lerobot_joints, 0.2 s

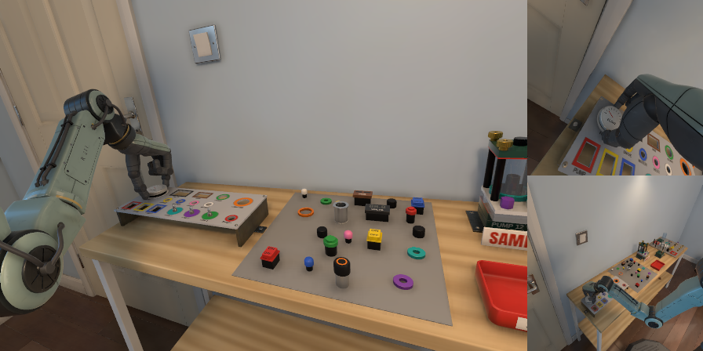R joints -52 13 111 -15 -90 22, 453 412 68, 1 1 -100, 91 42 1, 36, tips 19 18 148, 19 93 150, 8 54 76, -14 52 68. Torso joints 588. Camera 244 -344 333, 57 74 -35, 76 -64 -12
{"j1.pos": -51.6, "j2.pos": 13.3, "j3.pos": 111.4, "j4.pos": -15.4, "j5.pos": -90.0, "j6.pos": 21.9, "grip.pos": 32, "thumb_x.pos": 19.2, "thumb_y.pos": 17.6, "thumb_z.pos": 148.3, "index_x.pos": 18.8, "index_y.pos": 92.5, "index_z.pos": 149.8, "middle_x.pos": 7.9, "middle_y.pos": 53.7, "middle_z.pos": 76.0, "ring_x.pos": -13.5, "ring_y.pos": 51.8, "ring_z.pos": 67.9, "t1.pos": 587.7}

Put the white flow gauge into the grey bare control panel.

{"j1.pos": -51.6, "j2.pos": 13.5, "j3.pos": 111.6, "j4.pos": -15.4, "j5.pos": -90.3, "j6.pos": 21.8, "grip.pos": 32, "thumb_x.pos": 19.2, "thumb_y.pos": 17.0, "thumb_z.pos": 148.4, "index_x.pos": 18.8, "index_y.pos": 93.1, "index_z.pos": 149.8, "middle_x.pos": 7.9, "middle_y.pos": 52.9, "middle_z.pos": 76.6, "ring_x.pos": -13.5, "ring_y.pos": 51.1, "ring_z.pos": 68.1, "t1.pos": 587.8}
